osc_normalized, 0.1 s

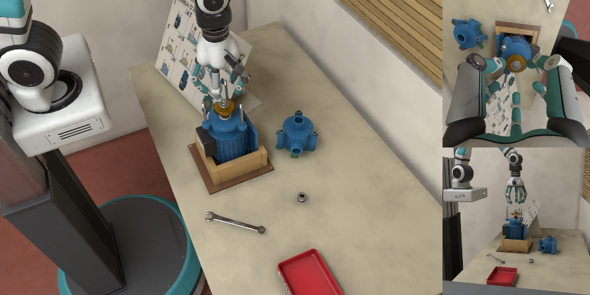R 448 -93 307, 0 0 -100, -67 74 0, 69, tips 0 -43 147, 40 -13 147, 25 34 147, -25 34 147, -40 -13 147. Base. Camera 230 -786 973, 17 60 -78, 93 -37 -8

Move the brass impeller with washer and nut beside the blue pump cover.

[0.000, 0.000, 0.000, 0.000, 0.000, 0.000, 0.09, 0.000, 0.000, 0.000, 0.000, 0.000, 0.000, 0.000, 0.000, 0.000, 0.000, 0.000, 0.000, 0.000, 0.000, 0.000, 0.000, 0.000, 0.000]
